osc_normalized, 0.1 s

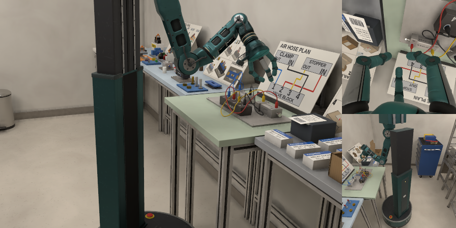R 466 188 198, 45 23 -86, -43 90 2, 40, tips 0 -28 152, 25 14 152, -25 14 153. Base. Camera 760 -1366 535, -40 86 -31, 91 43 1

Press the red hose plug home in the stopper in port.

done
